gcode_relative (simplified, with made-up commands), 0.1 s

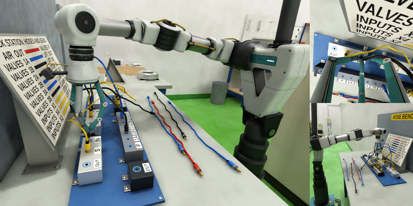R 731 34 93, 1 0 -100, -24 -97 0, 6, tips 0 -13 198, 7 5 197, -5 5 197. Base. Camera 682 523 354, -29 -89 -35, -96 29 6

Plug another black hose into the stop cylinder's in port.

G91 G1 X0.8 Y0.1 Z-0.9 A0.1 B0.2 C0.0 S5.5
